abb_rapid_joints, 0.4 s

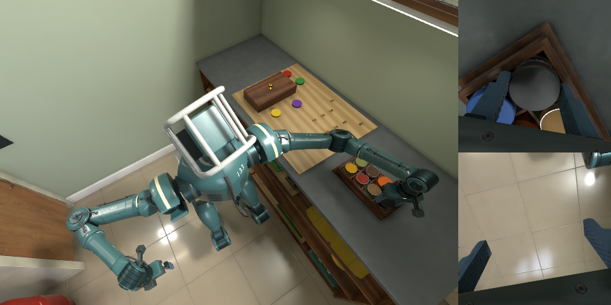R joints 95 111 -89 139 -87 96 -152, 230 -405 32, -1 -1 -100, 0 100 -1, 110. L joints 66 65 -43 69 71 -108 132, 475 536 62, 2 0 -100, -71 -71 -2, 56. Torso joints 266. Base. Camera 416 -84 947, -48 19 -86, 50 86 -10
T_ROB_R: MoveAbsJ [95.3,110.8,-89.4,138.9,-87.4,95.8,-151.9], vmax, fine, tool0;
T_ROB_R: g_MoveTo 110.0;
T_ROB_L: MoveAbsJ [66.4,64.8,-43.5,69.4,70.9,-108.3,132.2], vmax, fine, tool0;
T_ROB_L: g_MoveTo 55.9;
Set_torso [265.9];
Set_base [0.0,0.0,0.0];

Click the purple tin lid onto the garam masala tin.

T_ROB_R: MoveAbsJ [95.3,110.7,-89.2,138.9,-87.3,95.9,-151.9], vmax, fine, tool0;
T_ROB_L: MoveAbsJ [66.6,64.7,-43.4,69.1,71.0,-108.6,132.0], vmax, fine, tool0;
T_ROB_L: g_MoveTo 65.9;
